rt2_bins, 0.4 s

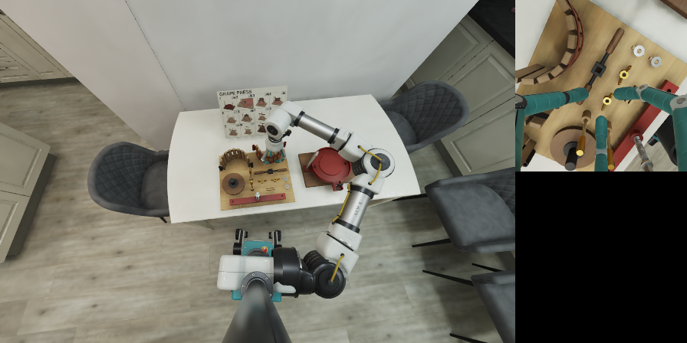R 540 -59 962, -1 0 -100, -99 -16 1, 36, tips 0 -24 199, 21 12 199, -21 12 199. Base. Camera 128 -5 1772, 39 2 -92, 4 -100 0

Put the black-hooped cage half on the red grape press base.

0 159 200 123 127 128 126 202 128 128 128 128 128 128 128 128 128 128 128 128
